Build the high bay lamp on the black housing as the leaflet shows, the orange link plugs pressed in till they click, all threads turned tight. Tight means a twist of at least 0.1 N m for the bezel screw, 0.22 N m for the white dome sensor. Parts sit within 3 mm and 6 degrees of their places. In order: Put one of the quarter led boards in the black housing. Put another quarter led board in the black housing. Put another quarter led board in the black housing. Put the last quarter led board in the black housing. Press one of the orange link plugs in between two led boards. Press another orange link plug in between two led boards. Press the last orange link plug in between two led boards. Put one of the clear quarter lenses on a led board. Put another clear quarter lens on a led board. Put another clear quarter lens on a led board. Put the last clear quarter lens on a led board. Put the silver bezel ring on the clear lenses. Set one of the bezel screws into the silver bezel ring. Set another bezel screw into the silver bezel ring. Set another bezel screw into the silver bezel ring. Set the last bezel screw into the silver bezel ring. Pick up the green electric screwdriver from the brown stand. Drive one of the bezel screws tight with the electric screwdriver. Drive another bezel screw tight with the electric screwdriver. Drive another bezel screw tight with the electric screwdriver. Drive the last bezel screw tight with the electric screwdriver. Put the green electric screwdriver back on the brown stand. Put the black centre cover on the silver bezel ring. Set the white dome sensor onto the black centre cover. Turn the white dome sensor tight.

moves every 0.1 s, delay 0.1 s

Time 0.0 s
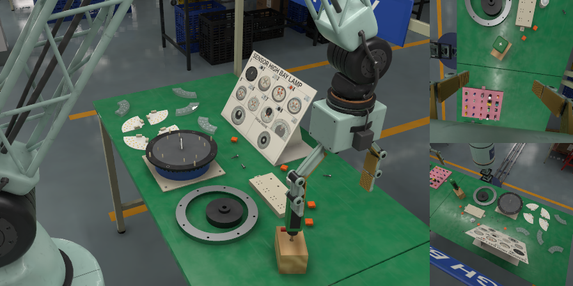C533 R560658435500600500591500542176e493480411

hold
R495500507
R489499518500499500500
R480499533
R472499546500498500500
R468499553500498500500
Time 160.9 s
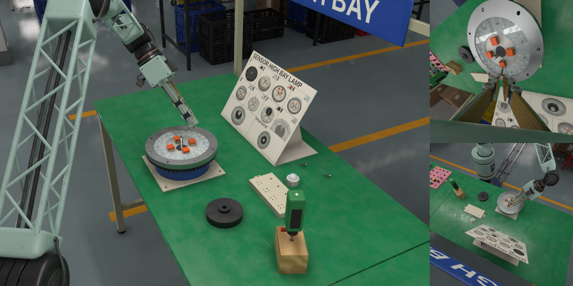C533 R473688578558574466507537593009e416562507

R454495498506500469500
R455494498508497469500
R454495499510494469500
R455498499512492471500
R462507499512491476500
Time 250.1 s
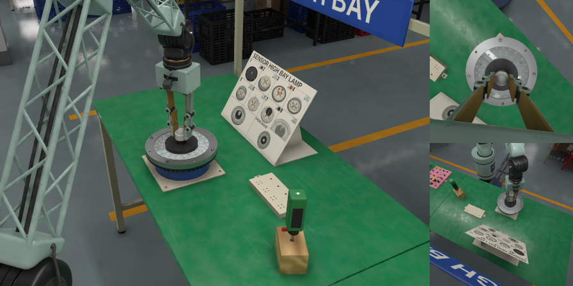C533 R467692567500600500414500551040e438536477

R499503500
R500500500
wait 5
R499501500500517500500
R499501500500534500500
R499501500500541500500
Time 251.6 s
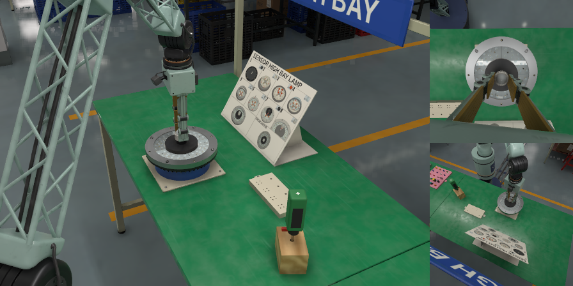C533 R468692567500600500474500597040e438536477

R499501501500514500500
R498501501500514500500
R498501501500515500500
R498501501500524500500
R499501501500535500500
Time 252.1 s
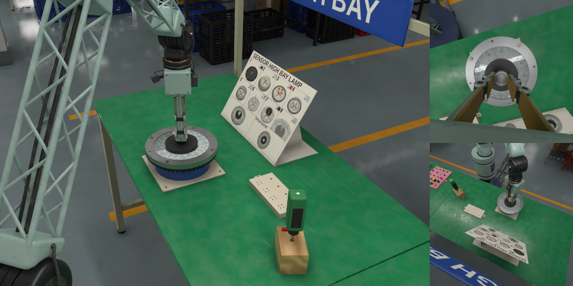C533 R468692566500600500502500600040e438536477

R499501501500541500500
R499501502500542500500
R498501502499542501500
R499501502500542501500
R499501503500542500500
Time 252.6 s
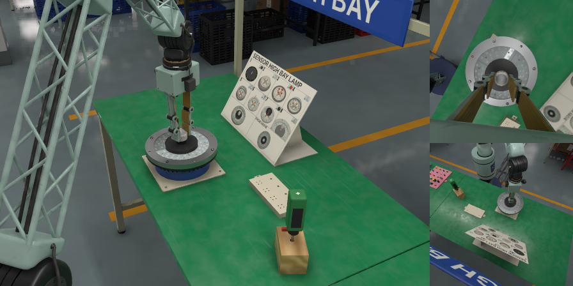C533 R468692566500600500570500571040e438536477

R499501503500542501500
R499501503500542501500
R500501503500542501500
R500501503500542501500
R500501503500542501500
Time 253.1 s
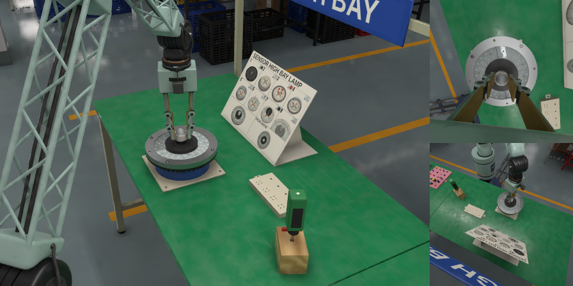C533 R467692566500600500600500501040e438536477

R500501503500542501500
R500501503500542500500
R501501503501542500500
R501501503501542500500
R501501502501542500500
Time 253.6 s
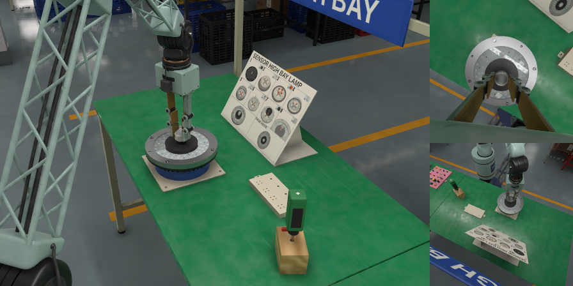C533 R467692566500600499572500431040e438536477

R501501502501543500500
R502501502500542500500
R502501502500542500500
R502501502500542500500
R502501501500542499500
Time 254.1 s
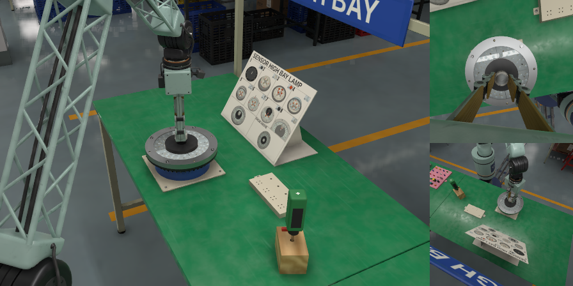C533 R467692567499600499501499400040e438537478

R502501501500542499500
R502501501500542500500
R502501500500542500500
R502501500500542499500
R501501500499542499500
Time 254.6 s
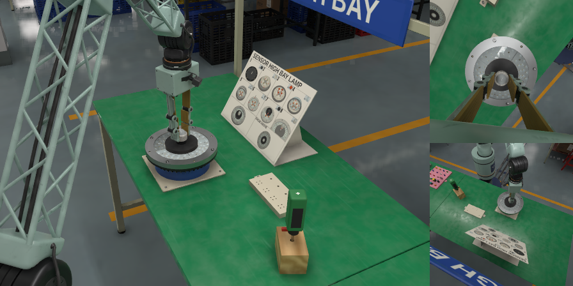C533 R467692567499600500430500428040e438536477

R501501500499542500500
R501501500500542500500
R501501499500542500500
R501501499499538500500
R501501499499523500500
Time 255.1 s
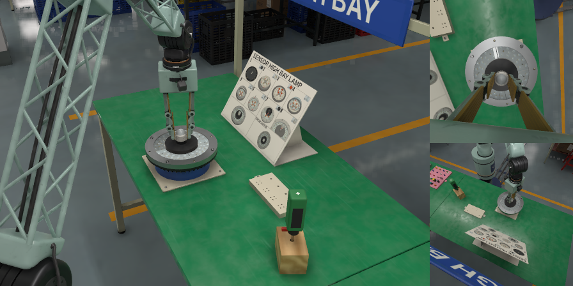C533 R467692567500600500400500498040e438536477

hold
R500501499500501500500
hold
hold
R500500500500500500500
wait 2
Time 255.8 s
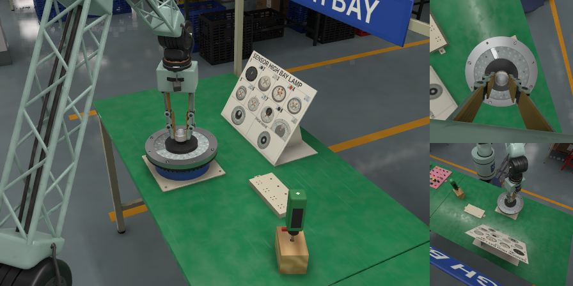C533 R467692567500600500401500512040e438536477

hold
R500500500500500500510
hold
hold
hold
R500500500500498500500
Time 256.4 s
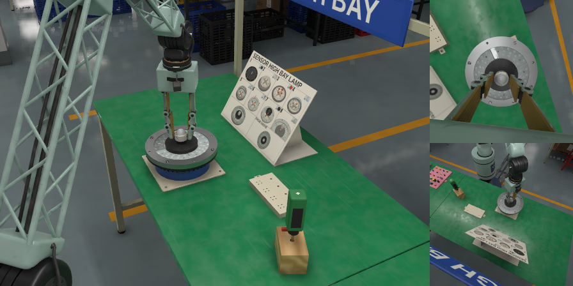C533 R467692567500600500401500511050e438536477

R500500500500485500500
R500501500500470500500
R500501499500462500500
R500501499500460500500
R500500500500459500500
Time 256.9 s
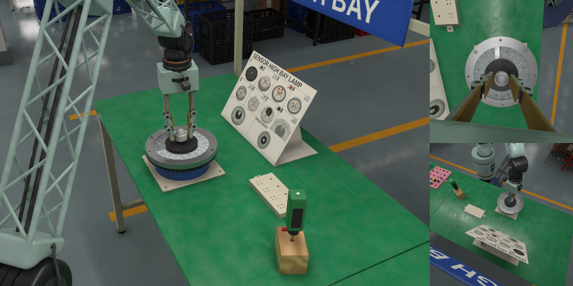C533 R467693567500600500406500467050e438536478

R500500501500458500500
R500500500500458500500
R500500500500458500500
R500500500500459500500
R500500500500459500500
